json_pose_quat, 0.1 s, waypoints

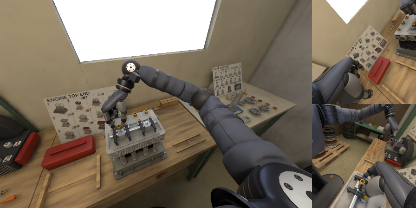R 430 -4 305, -37 -3 -93, -7 100 0, 5, tips 16 33 125, 16 60 126, 7 45 62, -10 43 56, -22 42 51. L 470 371 351, -1 0 -100, -91 42 1, 43, tips 15 -7 125, 15 -87 126, 6 -43 74, -10 -40 66, -21 -39 60. Base. Head -23 39. Camera 129 -33 625, 72 -31 -63, -39 -92 0
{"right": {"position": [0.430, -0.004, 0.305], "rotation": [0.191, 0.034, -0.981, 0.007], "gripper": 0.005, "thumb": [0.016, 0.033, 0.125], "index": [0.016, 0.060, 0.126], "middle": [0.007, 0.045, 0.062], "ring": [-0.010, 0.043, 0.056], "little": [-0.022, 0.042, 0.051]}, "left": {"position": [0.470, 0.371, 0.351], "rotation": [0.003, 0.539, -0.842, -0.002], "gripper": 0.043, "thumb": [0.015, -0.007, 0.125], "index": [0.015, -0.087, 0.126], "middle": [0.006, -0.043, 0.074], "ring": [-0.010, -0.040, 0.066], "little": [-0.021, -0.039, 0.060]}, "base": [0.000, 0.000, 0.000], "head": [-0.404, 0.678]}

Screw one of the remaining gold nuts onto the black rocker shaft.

{"right": {"position": [0.428, -0.004, 0.299], "rotation": [0.192, 0.030, -0.981, 0.008], "gripper": 0.000, "thumb": [0.016, 0.046, 0.120], "index": [0.017, 0.049, 0.122], "middle": [0.007, 0.044, 0.064], "little": [-0.021, 0.040, 0.053]}, "left": {"rotation": [0.005, 0.540, -0.842, 0.000], "gripper": 0.042, "ring": [-0.010, -0.039, 0.065]}, "head": [-0.401, 0.679]}
